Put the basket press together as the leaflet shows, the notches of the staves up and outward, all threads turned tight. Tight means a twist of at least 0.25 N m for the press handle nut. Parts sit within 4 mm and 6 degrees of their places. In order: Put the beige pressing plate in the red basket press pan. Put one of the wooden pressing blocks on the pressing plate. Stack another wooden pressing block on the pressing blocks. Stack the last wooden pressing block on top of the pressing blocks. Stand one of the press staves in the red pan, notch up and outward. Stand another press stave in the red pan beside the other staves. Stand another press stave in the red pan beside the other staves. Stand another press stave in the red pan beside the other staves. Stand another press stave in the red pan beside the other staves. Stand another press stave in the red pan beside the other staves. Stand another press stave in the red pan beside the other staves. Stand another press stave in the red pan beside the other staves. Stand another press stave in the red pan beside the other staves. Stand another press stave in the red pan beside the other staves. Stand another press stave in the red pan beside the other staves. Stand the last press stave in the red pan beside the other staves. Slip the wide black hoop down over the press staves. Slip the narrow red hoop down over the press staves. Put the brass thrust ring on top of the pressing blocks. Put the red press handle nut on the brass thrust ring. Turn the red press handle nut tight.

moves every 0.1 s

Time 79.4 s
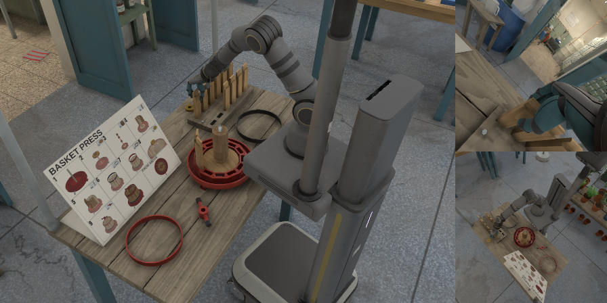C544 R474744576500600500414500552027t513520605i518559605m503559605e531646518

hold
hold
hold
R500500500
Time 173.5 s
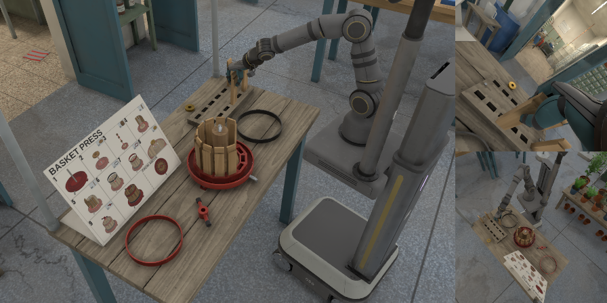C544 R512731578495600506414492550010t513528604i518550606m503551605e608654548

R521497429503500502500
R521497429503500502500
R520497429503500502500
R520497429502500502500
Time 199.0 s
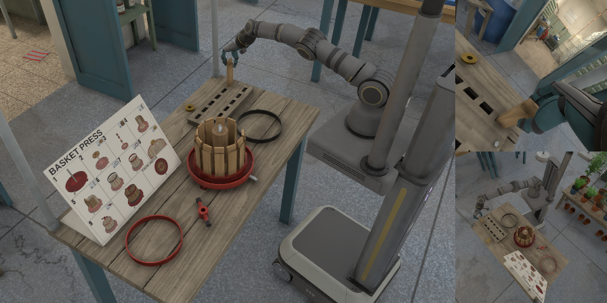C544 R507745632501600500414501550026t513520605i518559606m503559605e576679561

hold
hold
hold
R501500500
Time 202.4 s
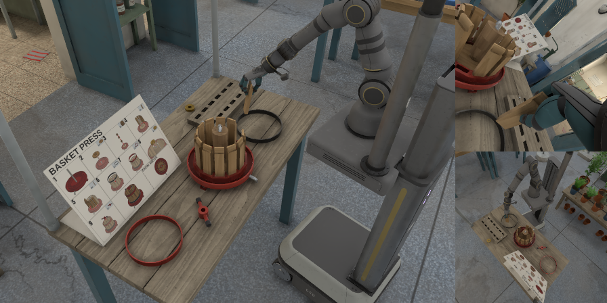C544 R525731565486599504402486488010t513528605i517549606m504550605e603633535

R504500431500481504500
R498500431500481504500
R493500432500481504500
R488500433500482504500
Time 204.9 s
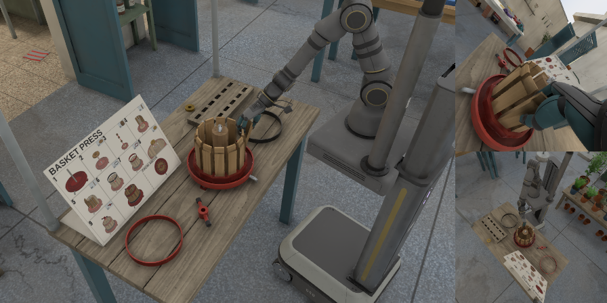C544 R521740520481598497414482451010t513527605i517549606m504550605e597635529

R481507500502501484500
R485508501502501486500
R490509501502501490500
R495507501
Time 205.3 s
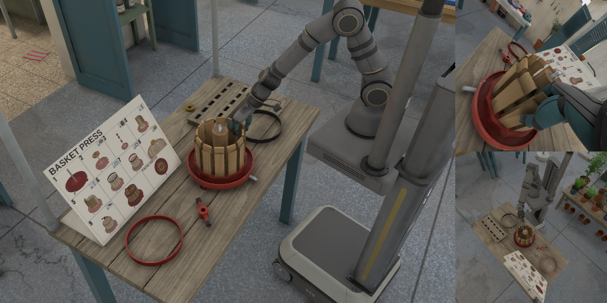C544 R516742520497600499412497452010t513527605i517549606m504550605e592638529

R498505500
hold
R500501501
hold
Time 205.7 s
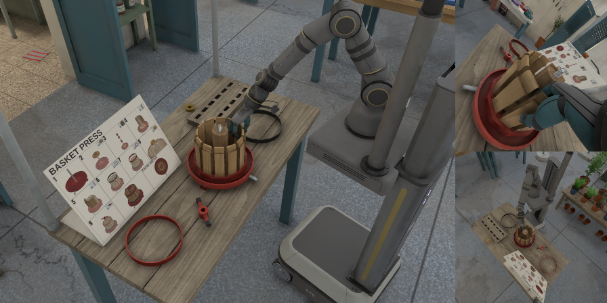C544 R516744520499600500412499452010t513527605i517549606m504550605e590639529

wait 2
Rt500503500i500498500m500499500
Rt500499500i500499500m500499500
Ri500501500m500501500
Rt500498500i500502500m500502500
Rt500498500i500503500m500503500
Rt500497500i500503500m500504500
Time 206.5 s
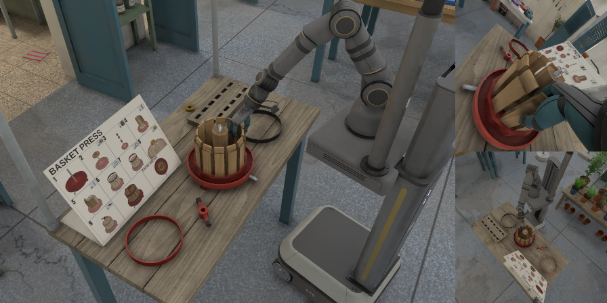C544 R516744520499600500412499452014t512525605i518551606m504552605e590639529

Rt500494500i500508500m500506500
Rt500496500
hold
Rm500502500
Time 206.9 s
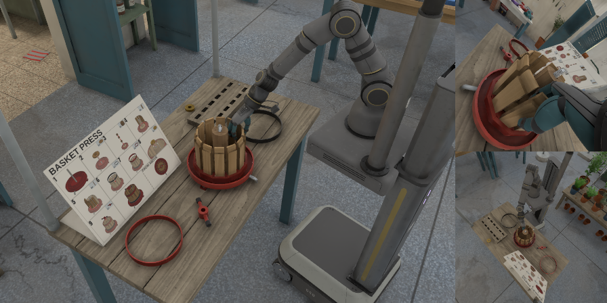C544 R516744520499600500412499452025t512521605i518558606m504557605e590639529

Ri500500499
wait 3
R501494501t500499500i500501501m500501500
R501483501i500501501
R500467500i500501500
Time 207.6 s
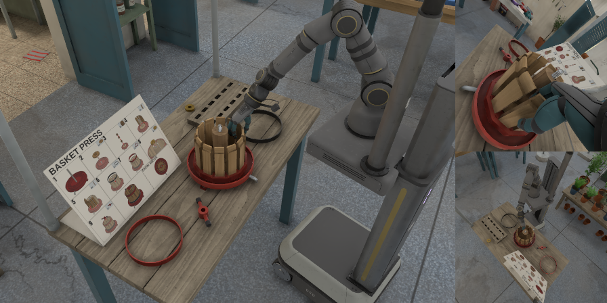C544 R516741520499600500412499452027t512520605i518560606m504560606e591639529

R500453500500500499500
R500443500
R501438501
R501442501
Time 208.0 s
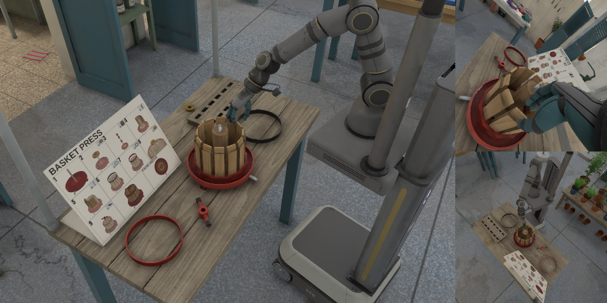C544 R516724519499600500412499452028t512520605i518560605m504560606e600633525

R501451501
R500466501
R500481502
hold
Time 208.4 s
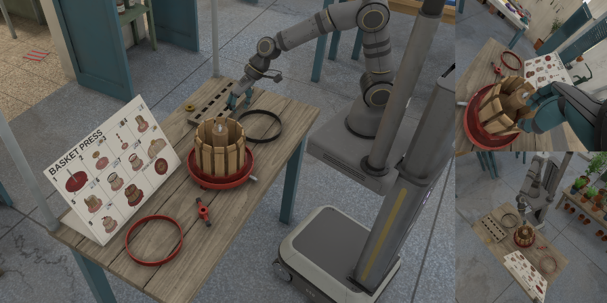C544 R516713520500600500412500452028t512520605i518560605m504560606e606631523

hold
hold
hold
B501506500
B503516500
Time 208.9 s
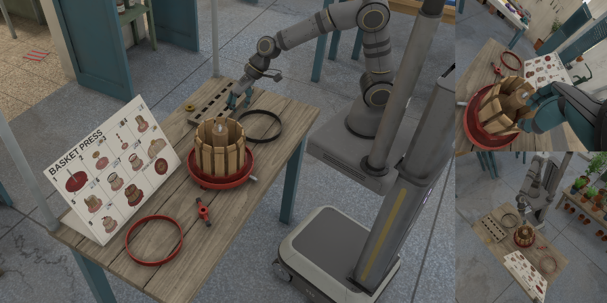C544 R516713519500600500412499452028t512520605i518560605m504560606e606631523

B506530500
B508541500
B510552500
R499500499 B512559500
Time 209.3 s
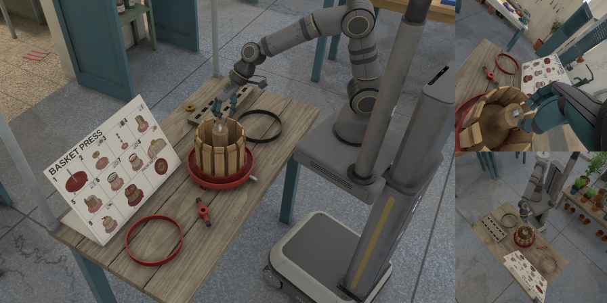C544 R501713509500600500412500452028t512520605i518560605m504560606e594631514

B513566500
R499500500 B514569501
B514571501
B514569500
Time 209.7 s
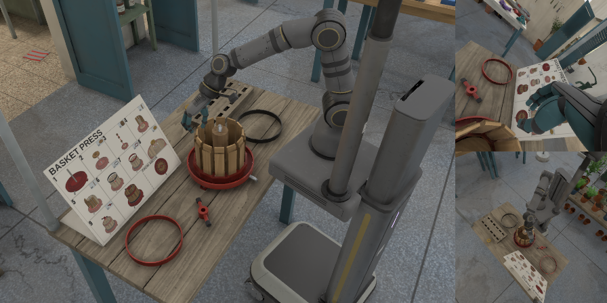C544 R478713492500600500412500452028t512520605i518560605m504560606e572631498

B513565500
B511559500
B510550500
B508540500
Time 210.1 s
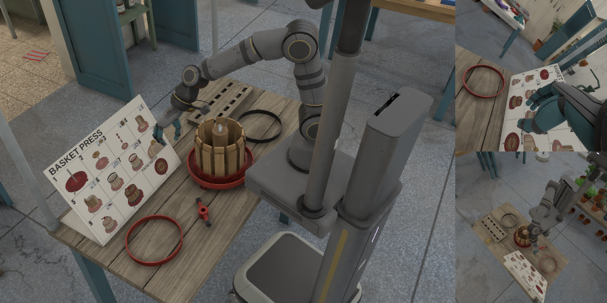C544 R461713480500600500412500452028t512520605i518560605m504560606e552631484

B506529500
B503516500
hold
hold
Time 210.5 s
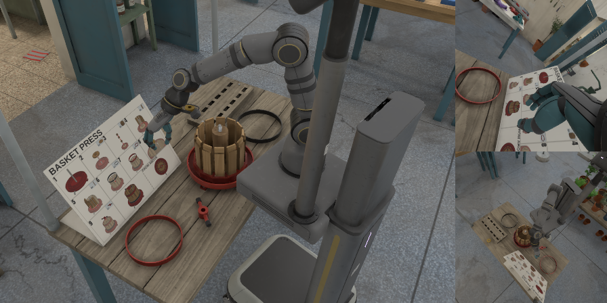C544 R455713475500600500412500452028t512520605i518560605m504560606e546631479

hold
hold
hold
hold
hold
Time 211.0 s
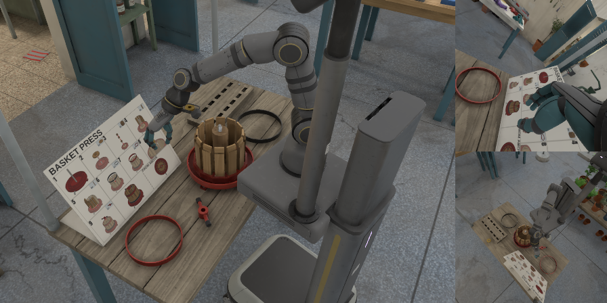C544 R455713476500600500412500452028t512520605i518560605m504560606e546631479

R503505514500500499500
R506511528501500498500
R509519546501500497500
R511524556502500497500
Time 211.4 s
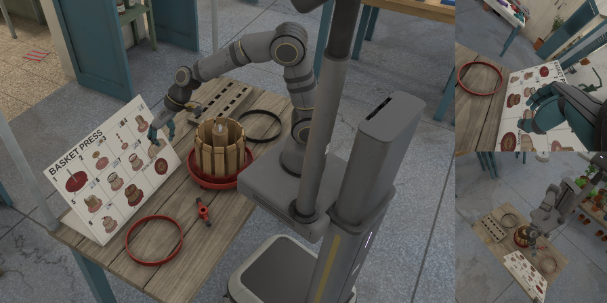C544 R457717484502600501412502452028t512520605i518560605m504560606e544631481

R513527563502500496500
R514528565503500496500
R517529566503500496500
R520530565503499496500i500499500
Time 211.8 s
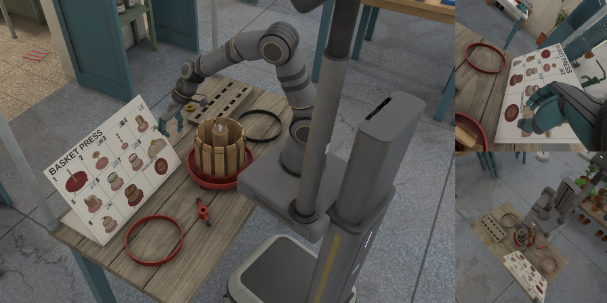C544 R461726504506600504413507452028t512520605i518560605m504560606e539634486

R524530563502499495500
R527530560502500495500m500499500
R532530557503500495500
R536531554503500496500
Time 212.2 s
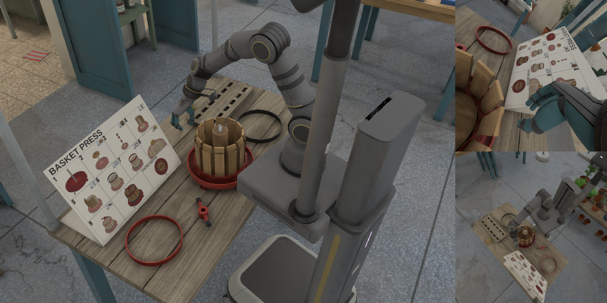C544 R470735523511599506413513452027t512520605i518559605m504559606e534639494

R542531551503500496500e493512522
R546531547503500495500t500501500i500499500m500499500
R551530542503500495500
R555529537503499495500t501502500
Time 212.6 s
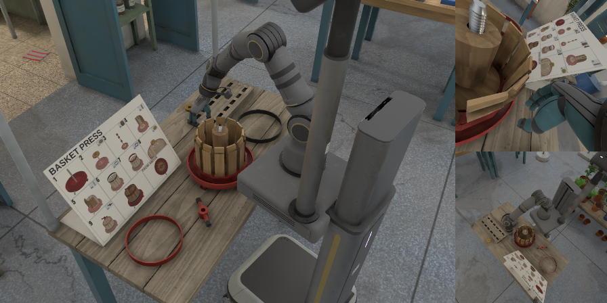C544 R482744537515598509414518452026t512520605i518558605m504558605e532642501

R558529533502500495500i500499500
R559528531502500495500
R560528529502500495500t500501500i500499500m500499500
R558527528503499496500t500502500
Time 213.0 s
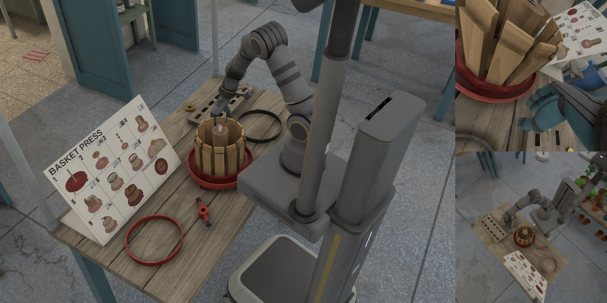C544 R503754548521597511415524452023t513522605i518557605m504558605e534645509

R552524524t500501500i500499500
R542520519502500497500
R527512512e501507509
hold
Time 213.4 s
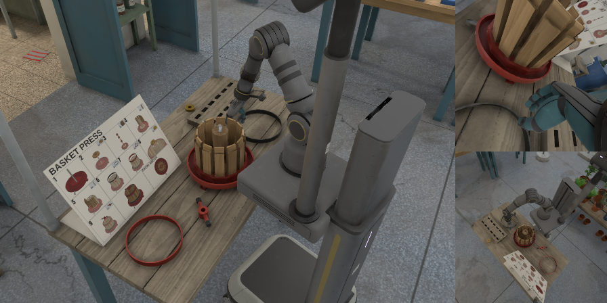C544 R516761554524596513416527453022t513522605i517557605m504557605e537648515

hold
hold
R500500501
hold
R500504501m500499500
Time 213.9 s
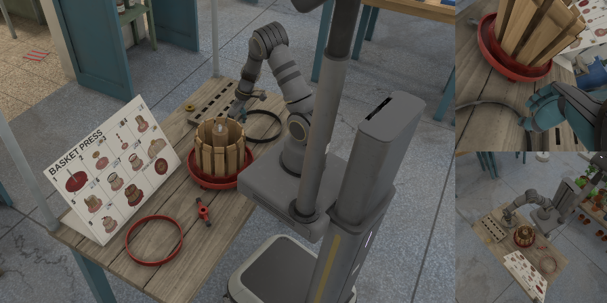C544 R517761555524596513416527453022t513522605i517557605m504557605e536648515

R500512501
R499519502i500499500
R499524502
R500524502t500501500
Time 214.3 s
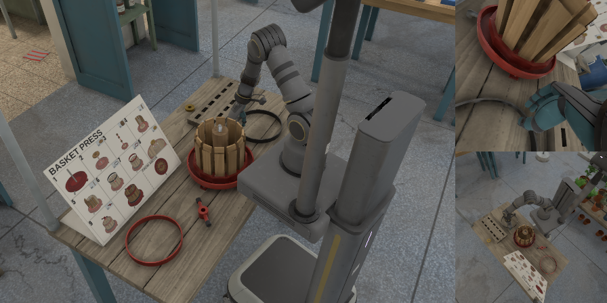C544 R516766555524596513416527453021t513522605i517556605m504556605e535651517

R500523501
R501517500
R500510500
hold
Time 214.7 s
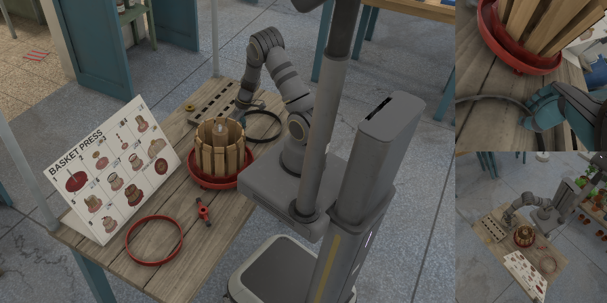C544 R517772555524596513416527453020t513523605i517556605m504556605e534655521

hold
hold
R500502501t500503500i500497500m500497500
R500504501t500506498i500497499m500498499
Rt501517495i500490497m500494498
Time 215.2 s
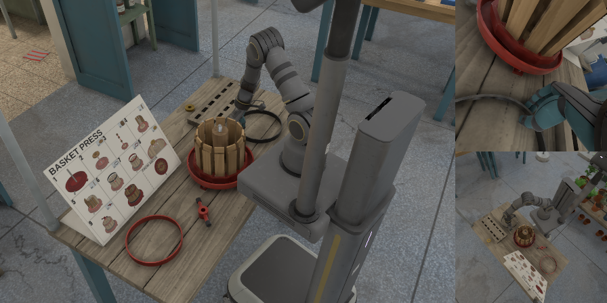C544 R516773555524596513416527453013t513527604i517552605m504554605e534656521

Rt499504500i500496500m500496500
Ri500499501
Rt499492502i500505501m500497501
Ri500505501m500496501
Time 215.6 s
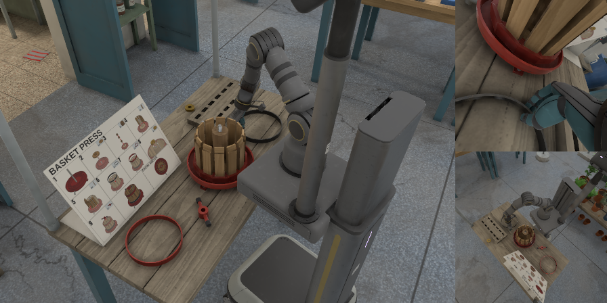C544 R516773555524596513416527453008t512529604i517550604m504549605e534656521

Rm500496500
Rt501506498i500500501m500499499
Rt502521493i500491497m500495497
Rt504532485i499483493m500491495
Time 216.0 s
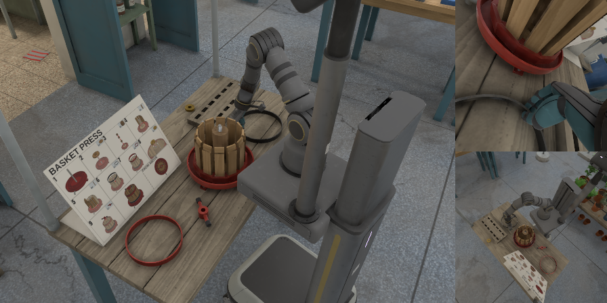C544 R516773555524596513416527453002t513533603i517548604m504547604e534656521

Rt504529483i499482490m500490494
Rt504527484i500483491m500489494
Rm501488494
R500500500t505527484i500484492m502489495
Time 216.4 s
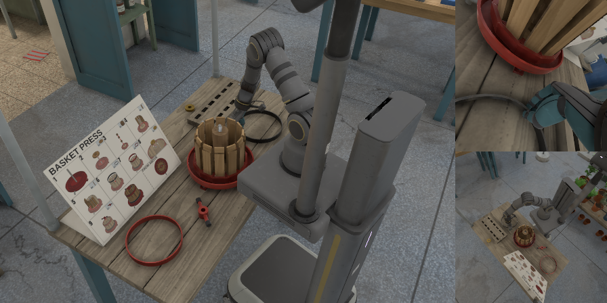C544 R516773555524596513416527453000t513536602i516545603m503546604e534656521

R501498500500500501500
R504486502496500508500
R507470504491500516500
R514453508486500525500
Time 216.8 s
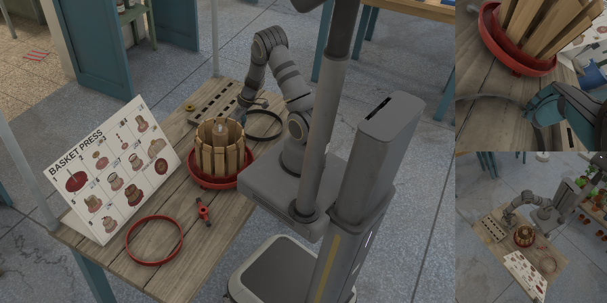C544 R517770556517598510415520452000t514536603i516545603m505547605e537655522

R519442511483500531500
R526439515481500534500t503528483m499488493e543499516
R531438518480500535500
R533439519482500532500
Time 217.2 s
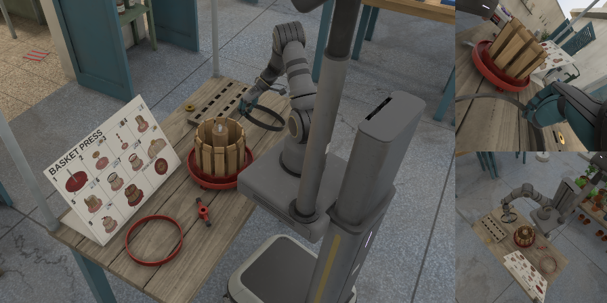C544 R524750560478597488416475452000t514535603i516545603m507546604e551653527

R531439516484499528500
R520440503488495521500i500486493
R505443487492491513500
R489446470496486505500
